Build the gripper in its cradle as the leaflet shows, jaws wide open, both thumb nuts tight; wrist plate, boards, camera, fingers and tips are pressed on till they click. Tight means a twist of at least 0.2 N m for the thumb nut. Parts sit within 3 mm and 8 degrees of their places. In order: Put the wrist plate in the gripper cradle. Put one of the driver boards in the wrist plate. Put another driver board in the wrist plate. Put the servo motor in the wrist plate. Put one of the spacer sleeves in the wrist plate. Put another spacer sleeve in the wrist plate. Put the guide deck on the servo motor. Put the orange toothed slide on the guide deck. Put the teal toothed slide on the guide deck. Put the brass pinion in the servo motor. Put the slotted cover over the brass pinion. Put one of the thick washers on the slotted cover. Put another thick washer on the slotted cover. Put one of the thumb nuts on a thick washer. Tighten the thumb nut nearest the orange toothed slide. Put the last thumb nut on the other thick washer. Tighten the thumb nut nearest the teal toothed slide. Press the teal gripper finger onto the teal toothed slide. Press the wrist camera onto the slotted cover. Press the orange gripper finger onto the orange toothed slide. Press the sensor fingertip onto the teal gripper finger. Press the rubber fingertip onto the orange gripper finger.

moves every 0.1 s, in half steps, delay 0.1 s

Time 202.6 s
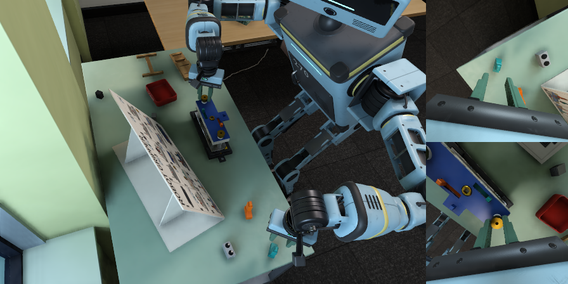C554 R515694435501600501402501521023e508651510 L569697310499600500406499535036e646647318

R498500500500576500500
R498500500502600500500
R498500500502612500500e500496498
R498500500502618502500
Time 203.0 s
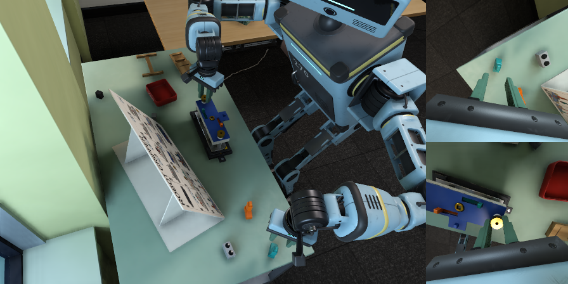C554 R515694435502600501436500577023e508651510 L569697310499600500406499535036e646647318

R498500500502620502500
R498500500502620502500
R498500500502620502500
R498500500502618500500e500498498
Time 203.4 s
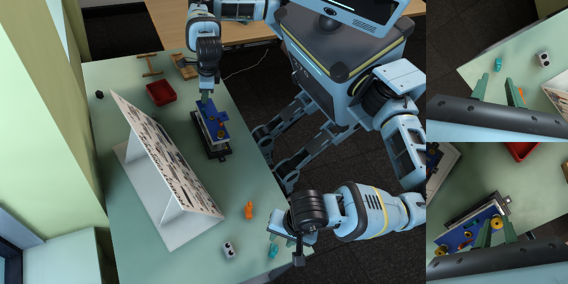C554 R515694435501600500519499598023e508652510 L569697310499600500406499535036e646647318

R498500500502618500500
R498500502502620500500
R498500502502620500500
R498500502504618500500e500498496
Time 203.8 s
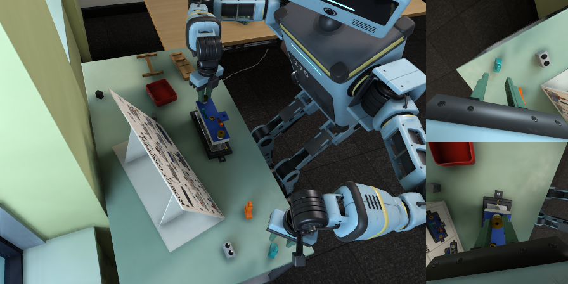C554 R515694435501600500582499557023e508652510 L569697310499600500406499535036e646647318

R498500500504618500500
R498500500502620500500
R498500502502620500500
R498500502502618500500e500498498
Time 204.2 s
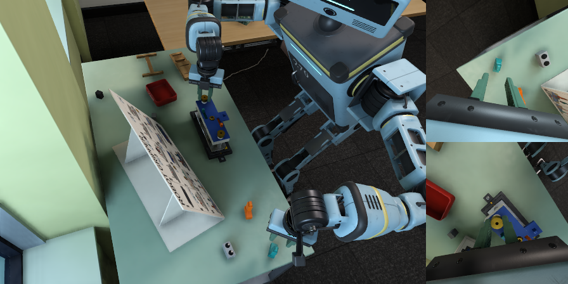C554 R515694435501600500593499463023e508652510 L569697310499600500406499535036e646647318

R500500502502618500500
R500502502502618500500
R500502500502618500500
R500502500502618500500e500496498
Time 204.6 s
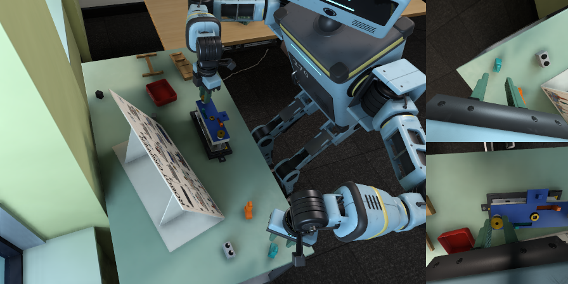C554 R515695435501600500531500405023e508652510 L569697310499600500406499535036e646647318

R500502500502618500500
R500502502504618500500
R500502502504616498500
R500502500502604498500
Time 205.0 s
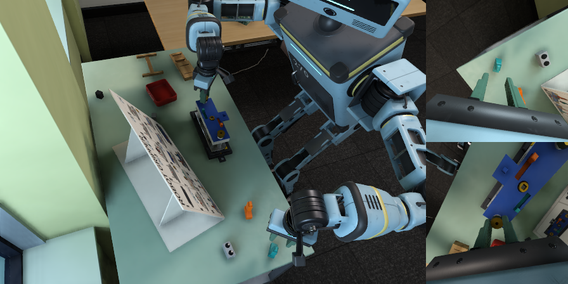C554 R515695435501600500456501410023e508652510 L569697310499600500406499535036e646647318

R500502500502586500500
R500502500502552500500
hold
hold
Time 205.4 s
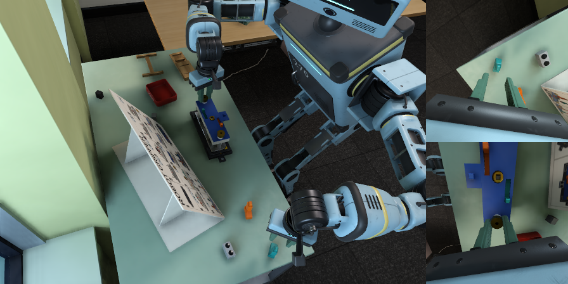C554 R515695435501600500417501444023e508653510 L569697310499600500406499535036e646647318

hold
R500500500502500500514
R500500500502500500509
hold
hold
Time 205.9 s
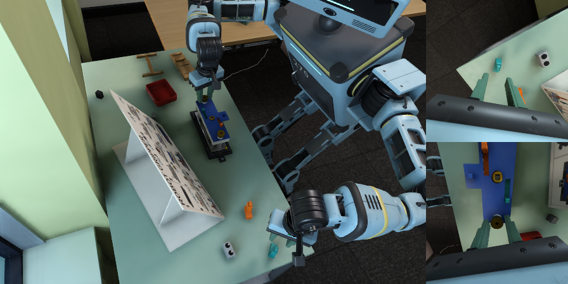C554 R515695435501600501417501444032e508652510 L569698310499600500406499535036e646647318

hold
hold
R500500500500480498500
R500500500500444498500
R500502500498412500500
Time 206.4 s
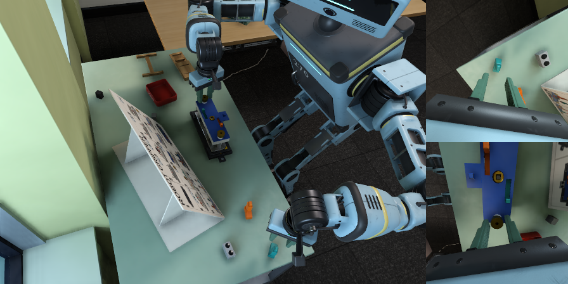C554 R515695435501600501420502440032e508652510 L569697310499600500406499535036e646647318

R500500500498394500500e500494502
R500500500498386500500
R498500500498382500500
R500500500500382500500
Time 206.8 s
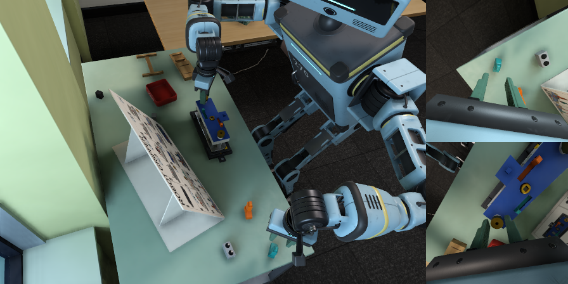C554 R515695435501600501482501402032e508652510 L569697310499600500406499535036e646647318

R500500500500382500500
R500500500498382500500
R500500500498384498500
R500500500500384498500e498492502
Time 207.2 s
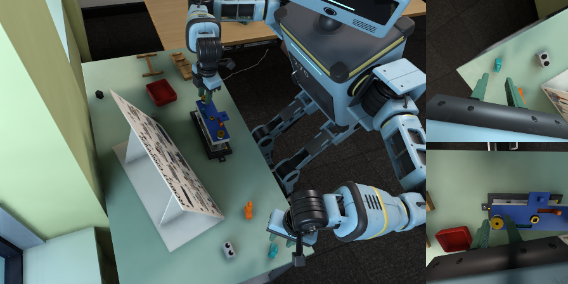C554 R515695435501600501573500431032e508652510 L569697310499600500406499535036e646647318

R500500500500382500500
R500498500498382500500
R500498500498382500500
R500502500498384500500
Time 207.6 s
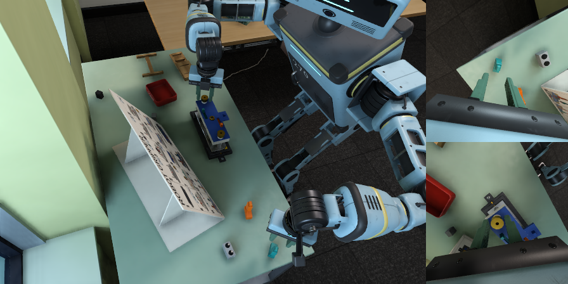C554 R515694435501600501600499501032e508651510 L569697310499600500406499535036e646648318

R500502500500382498500
R500500500500382498500
R500500500498382500500e500492502
R500500500498384500500
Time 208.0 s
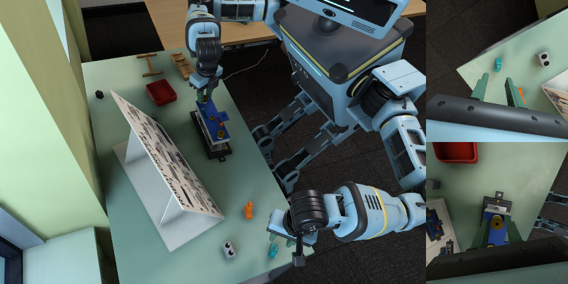C554 R515695435501600501563498578032e508652510 L569697310499600500406499535036e646648318

R500500500500384500500
R500500500500382500500
R500500500498382498500
R500500500500384498500
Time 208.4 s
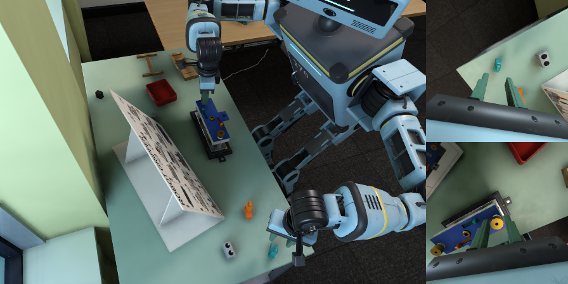C554 R515695435501600501470499595032e508651510 L569698310499600500406499535036e646648318

R500500500500384500500
R500500500498388500500e500494502
R500500500498400500500
R500500500500430500481
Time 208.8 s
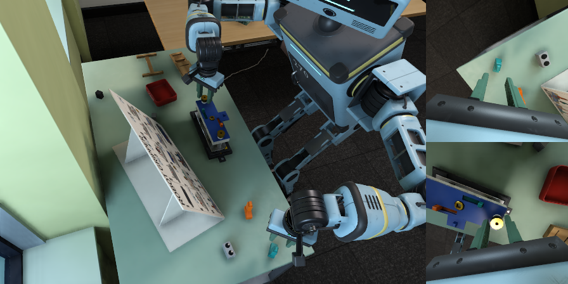C554 R515695435501600501413501549032e508651510 L569697310499600500406499535036e646647318

R500500500500468500500
hold
R498500500500500500500
R498500500500522500500
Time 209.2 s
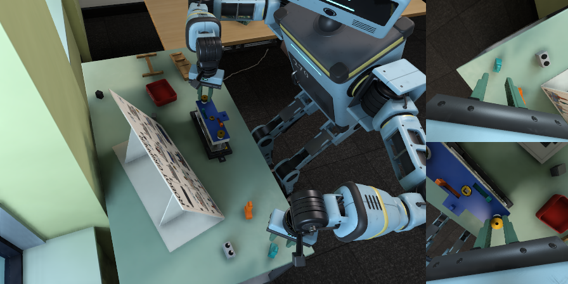C554 R515695435501600501402501519023e508651510 L569698310499600500406499535036e646647318

R498500500500558500500
R498500500502588500500
R498500500502608500500
R498500500502616500500
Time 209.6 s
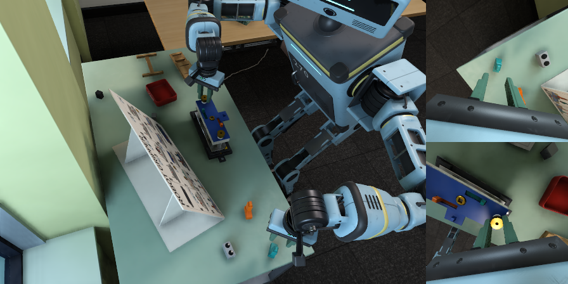C554 R515695435501600501421501562023e508651510 L569697310499600500406499535036e646647318

R498500500502618502500
R498500500502620502500e500496498
R498500500502620502500
R498500500502618502500
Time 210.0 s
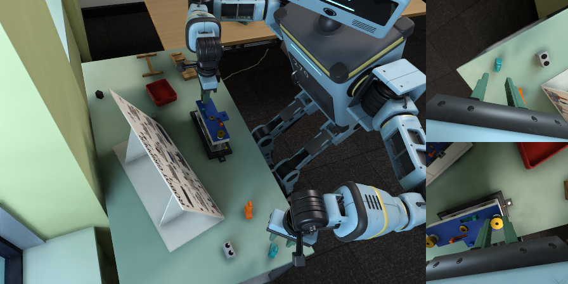C554 R515695435501600500498500600023e508651510 L569697310499600500406499535036e646647318

R498500500502618500500
R498500500502618500500
R498500502502618500500e500494498
R498500502504618500500
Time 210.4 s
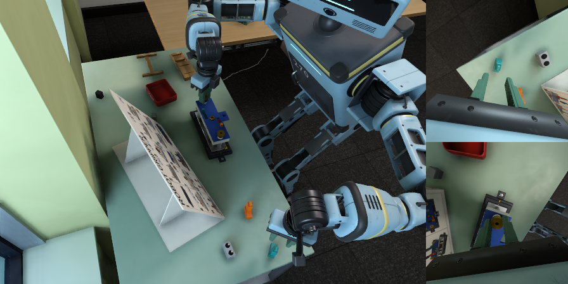C554 R515695435501600500576499565023e508652510 L569697310499600500406499535036e646647318

R498500502504618500500
R498500502502618500500
R498500500502616500500
R498500500502616500500
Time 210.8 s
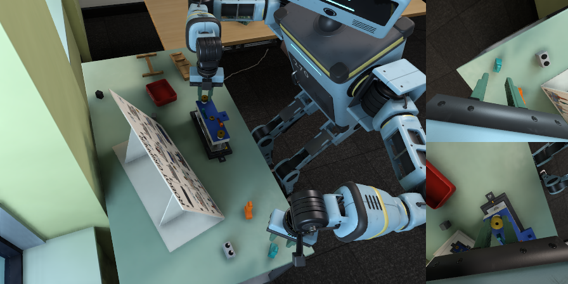C554 R515695435501600500600499494023e508652510 L569697309499600500406499535036e646647318

R500500502502618500500
R500500502502618500500e500496500
R500500502502618500500
R500500502502618500500
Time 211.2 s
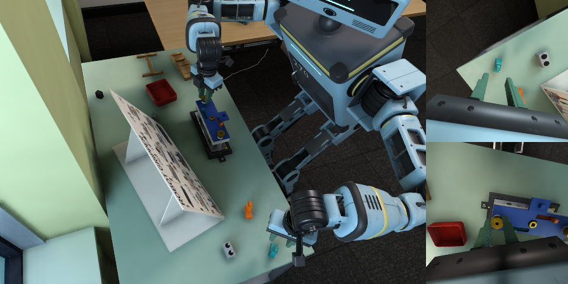C554 R515695435501600500560500420023e508652510 L569697310499600500406499535036e646647318

R500500500504616500500
R500500500504616500500
R500500500502618500500
R500500500502612500500e500496498
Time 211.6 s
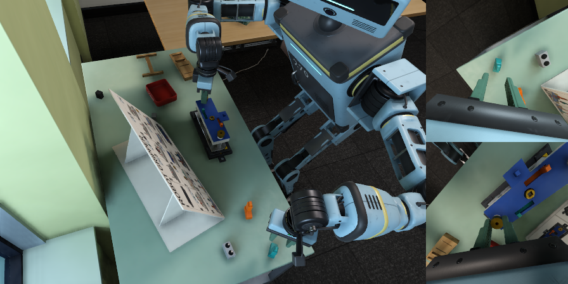C554 R515695435501600500466501406023e508653510 L569697310499600500406499535036e646647318

R500500500502598500500
R500500500502570500500
R500500500502534498500
hold
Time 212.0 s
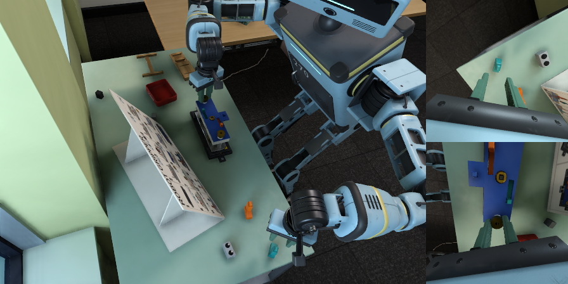C554 R515695435501600500419501441023e508652510 L569697310499600500406499535036e646647318

hold
R500500500502500500514
R500500500502500500509
hold
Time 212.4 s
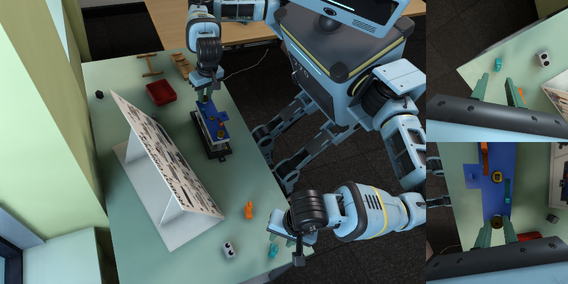C554 R515695435500600501417501445031e508652510 L569697310499600500406499535036e646647318

hold
hold
hold
R500500500500492500500
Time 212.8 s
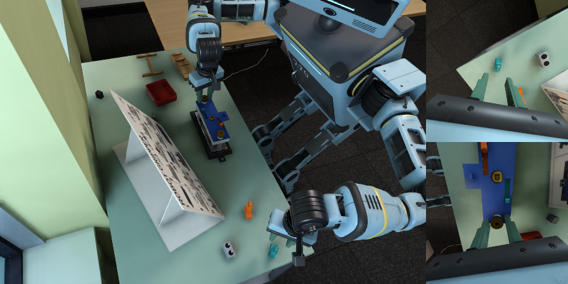C554 R515695435501600501417501445032e508652510 L569697310499600500406499535036e646647318

R500500500498460500500
R500500500498426498500
R500500502500402498500
R500502500500390500500
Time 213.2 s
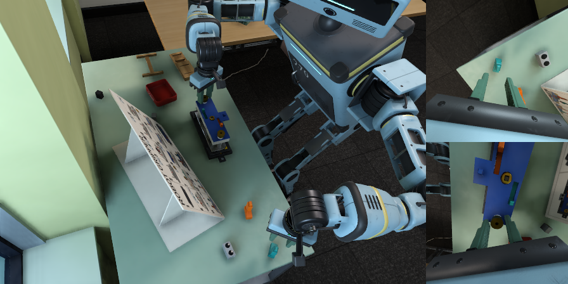C554 R515695435501600501436501423032e508652510 L569697310499600500406499535036e646647318

R500502500498384500500
R500500500498382500500e500496500
R500498500498382500500
R500500500500382500500
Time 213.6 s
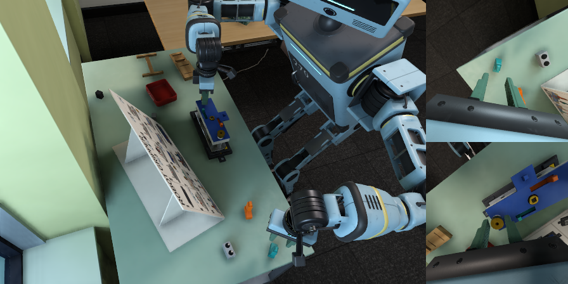C554 R515695435501600501515501401032e508652510 L569697310499600500406499535036e646647318

R500500500500384500500
R500500500498382500500
R500500500498382498500e498494504
R500500500500384498500
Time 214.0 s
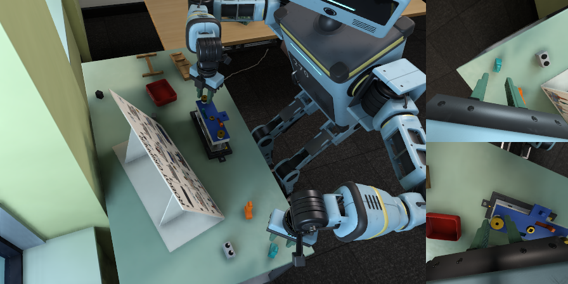C554 R515695435501600501586500449032e508652510 L569698310499600500406499535036e646647318

R498498500500384500500
R500498500498382500500
R500502500498382500500
R500502500498384498500
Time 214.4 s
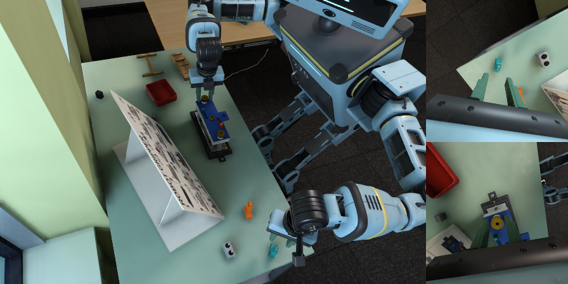C554 R515695435501600501590499544032e508652510 L569697310499600500406499535036e646648318

R500500500500384498500e500494502
R500500500500382500500
R500500498498382500500
R500502500498382500500
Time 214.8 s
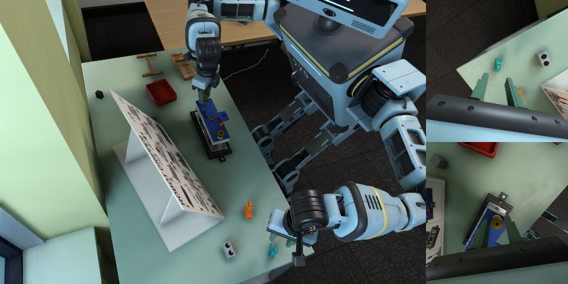C554 R515695435501600501524499597032e508651510 L569697310499600500406499535036e646648318

R500500500500384500500
R500500500500384500500
R500500500500382498500e500494500
R500500500500384498500
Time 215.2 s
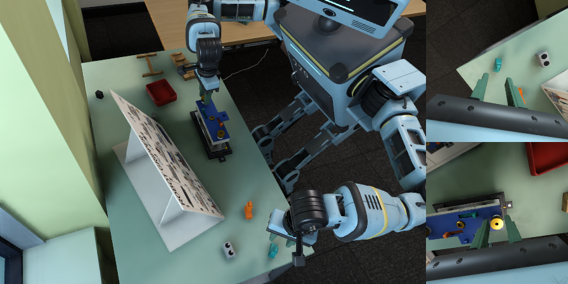C554 R515695435501600501450500587032e508652510 L569697310499600500406499535036e646648318

R500498500498396500500
R500500500498414500481
R500500500500448500500
R500500500
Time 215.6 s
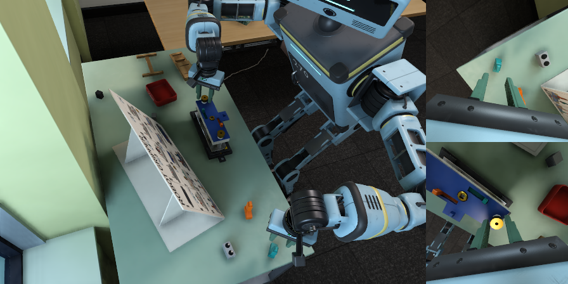C554 R515695435501600501404501527027e508651510 L569697310499600500406499535036e646648318

hold
R498500500500506500500
R498500500500538500500
R498500500500576500500
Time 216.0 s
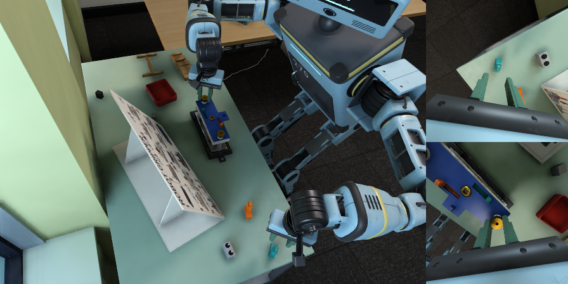C554 R515695435501600501403501524023e508651510 L569697310499600500406499535036e646648318

R498500500502600500500
R498500500502612500500e500494500
R498500500502618502500
R498500500502618502500
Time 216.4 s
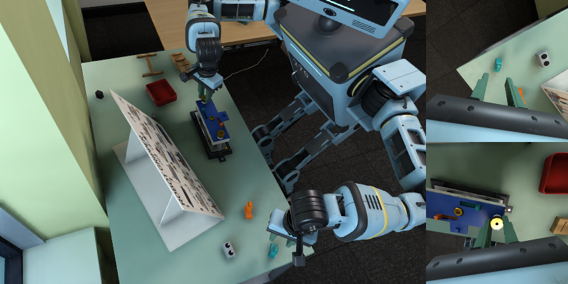C554 R515695435501600501446500584023e508651510 L569697310499600500406499535036e646647318

R498500500502618502500
R498500500502618500500
R498500500502618500500
R498500500502620500500
